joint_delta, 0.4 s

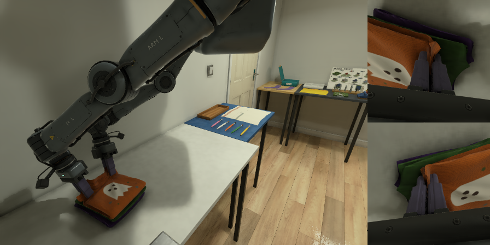R joints 28 -11 -13 41 -50 -70 5, 454 32 911, -19 28 -94, -83 47 31, 7. L joints 47 -3 -14 12 -43 -75 -68, 504 144 910, -33 3 -94, 83 -47 -31, 9. Torso joints 760. Base. Camera 165 659 1393, -4 -92 -40, -100 5 -3

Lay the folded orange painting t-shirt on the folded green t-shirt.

R496500499507497497504511 L499502497501493502506515 T499 B500500500
